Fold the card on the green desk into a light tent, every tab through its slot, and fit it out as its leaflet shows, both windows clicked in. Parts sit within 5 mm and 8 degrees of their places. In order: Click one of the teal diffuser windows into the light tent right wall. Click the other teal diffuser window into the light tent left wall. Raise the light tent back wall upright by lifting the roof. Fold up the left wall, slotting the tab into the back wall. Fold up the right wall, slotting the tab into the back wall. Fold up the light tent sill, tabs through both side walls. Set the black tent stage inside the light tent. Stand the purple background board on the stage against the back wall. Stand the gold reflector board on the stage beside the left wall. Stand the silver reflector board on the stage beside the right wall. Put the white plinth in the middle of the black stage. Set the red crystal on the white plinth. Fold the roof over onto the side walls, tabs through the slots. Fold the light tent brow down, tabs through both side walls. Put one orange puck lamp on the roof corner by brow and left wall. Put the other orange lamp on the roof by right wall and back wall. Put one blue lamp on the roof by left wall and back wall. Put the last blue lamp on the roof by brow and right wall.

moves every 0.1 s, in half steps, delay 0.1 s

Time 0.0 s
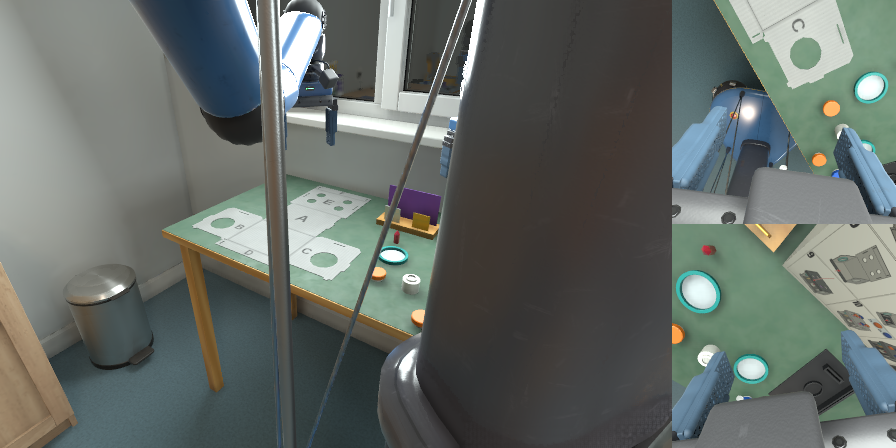C528 R578577457500600500593500536094e566534380 L485555438500600500593500536094e471521363

hold
B501501499
B503504497
B507509493
B511514490
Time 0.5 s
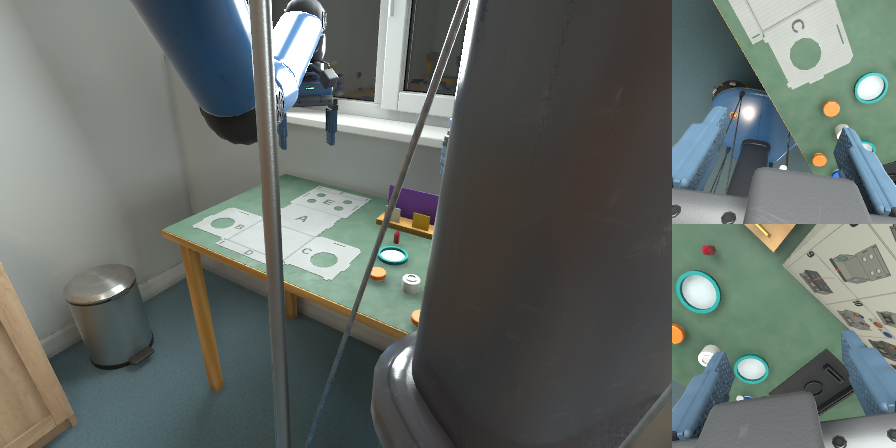C528 R578577457500600500594500535094e565534380 L485555438500600500594500535094e469521364

B514518487
B517521484
B521525481
B524529478
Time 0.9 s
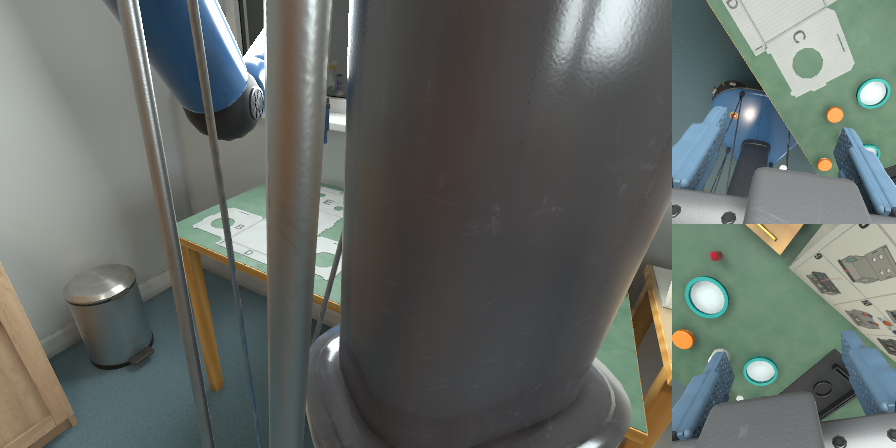C528 R573576458500600500595500530094e557534382 L479555444500600500595500530094e461521370

B526532475
R498500501 L498500501 B528534473
B531537472
B533539470
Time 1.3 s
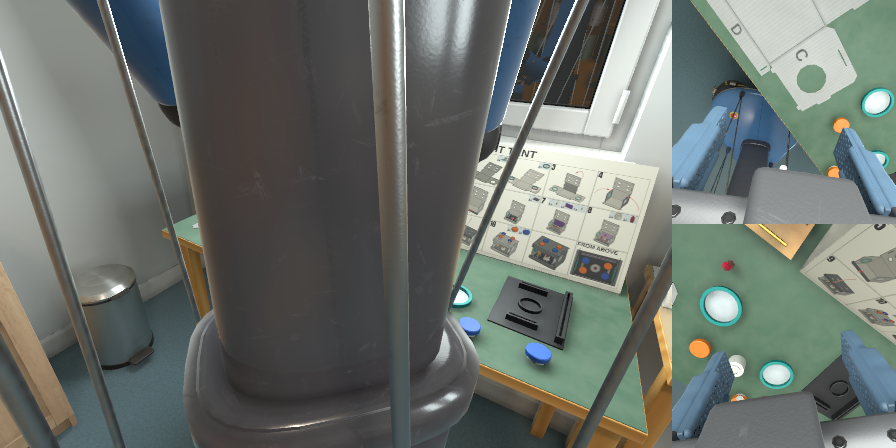C528 R568577459500600500597500523094e548534384 L473555452500600500597500523094e451521378

B534541468
B535543467
B537544466
B538545465
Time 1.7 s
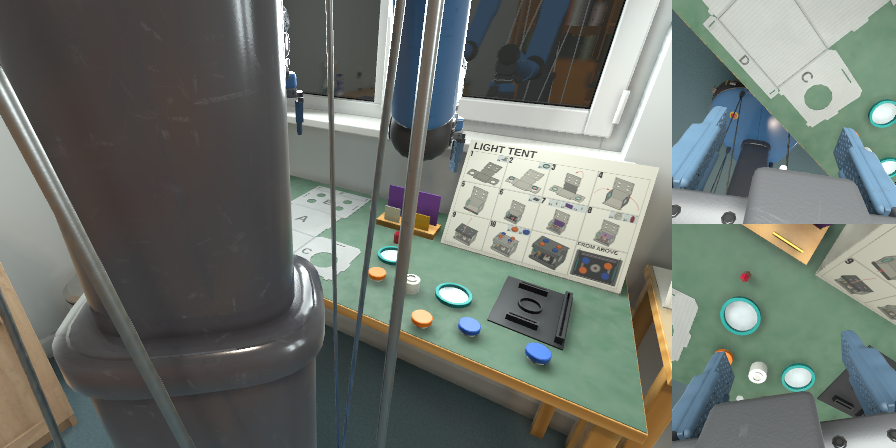C528 R558577462500600500599500512094e529534390 L464555465500600500599500512094e432521396

B538545465
B537545465
B537544466
B536543467
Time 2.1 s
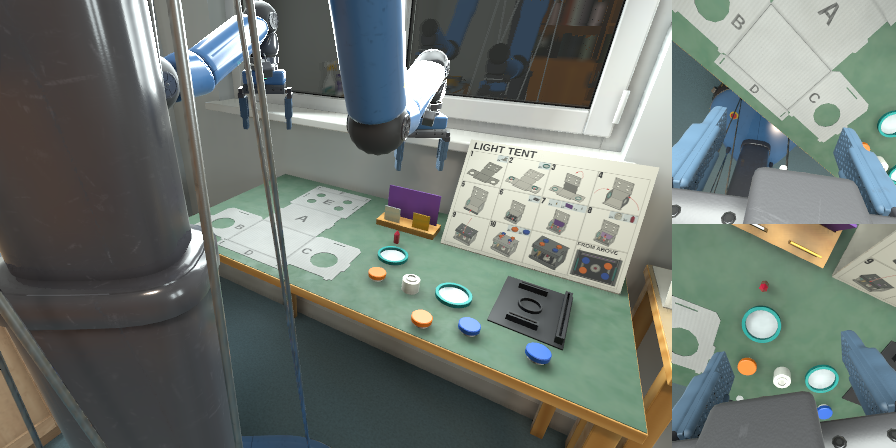C528 R551577466500600500600500503094e517534395 L457555478500600500600500503094e421521409

B535542468
B533540469
B532538470
B529536472
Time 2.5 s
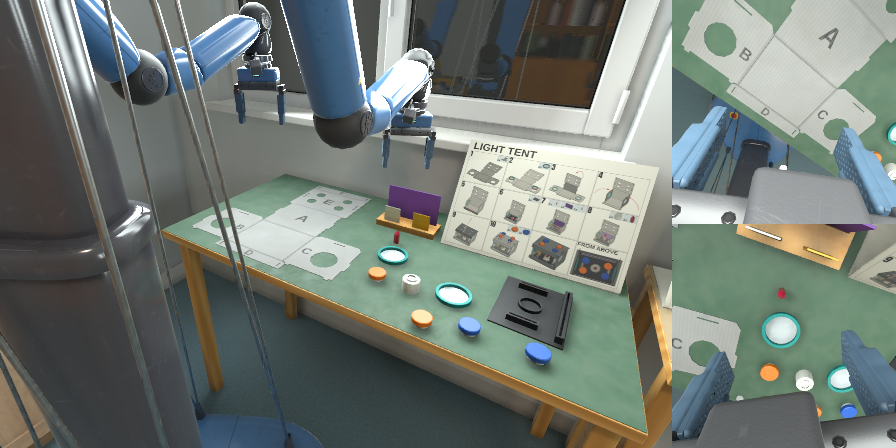C528 R543577471500600500600500492094e500534405 L451555493500600500600500492094e407521431

B527533475
B524529478
B522526480
B518523482
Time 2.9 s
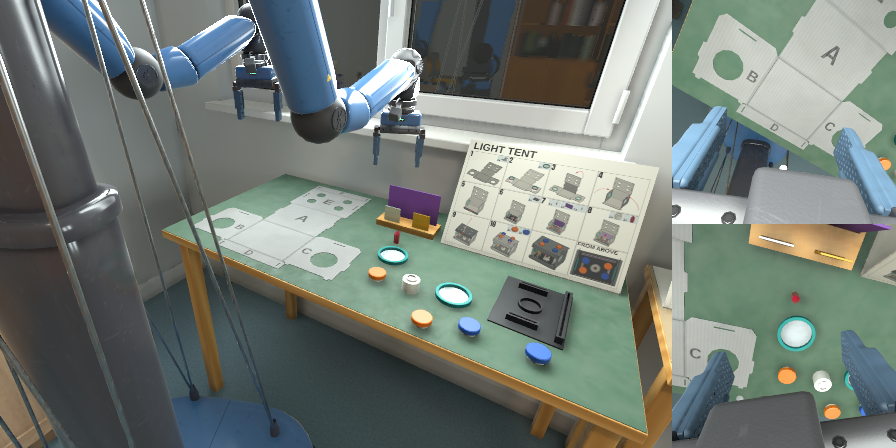C528 R538577474500600500599500485094e491534412 L448555503500600500599500485094e399521445

B515519485
B512515489
B509511492
B505506495
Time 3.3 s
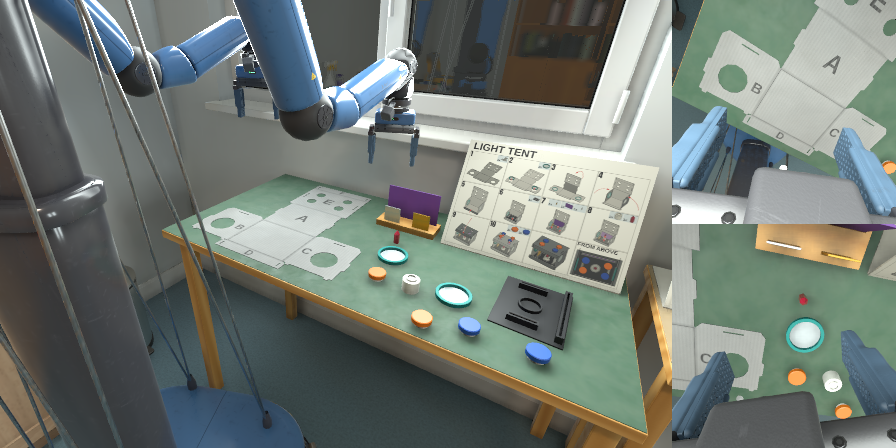C528 R536577476500600500598500482094e487534415 L447555508500600500598500482094e396521451

hold
hold
hold
R501504499 L501504499
